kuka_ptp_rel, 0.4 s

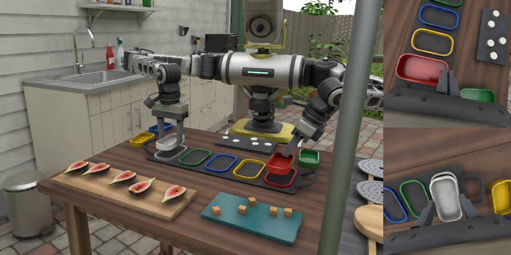R joints 100 51 -99 111 96 -87 63, 415 -204 60, 0 0 -100, -8 -100 0, 57. L joints 73 61 -70 117 103 -77 -42, 383 159 62, -3 -47 -88, -100 7 0, 2. Torso joints 353. Base. Camera 1248 250 407, -86 -39 -31, -41 91 0

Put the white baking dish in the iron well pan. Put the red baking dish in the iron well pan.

R: PTP_REL {A1 -0.11, A2 -0.06, A3 0.02, A4 0.03, A5 0.01, A6 0.01, A7 -0.31}
R: GRIP(54.0)
L: PTP_REL {A1 -0.13, A2 0.17, A3 0.00, A4 -0.23, A5 0.05, A6 0.01, A7 -0.43}
L: GRIP(0.0)
